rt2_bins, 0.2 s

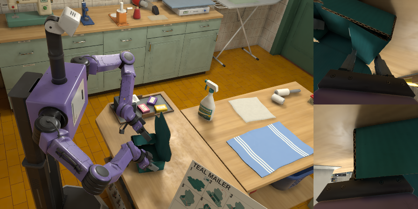R 527 -62 878, 66 20 -73, -33 94 -4, 14. L 465 122 916, 64 -3 -77, -30 91 -29, 54. Base. Camera 495 -1104 2111, 0 79 -62, 99 7 9

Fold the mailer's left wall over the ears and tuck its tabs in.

0 128 128 128 128 128 128 225 128 130 120 156 124 129 109 128 128 128
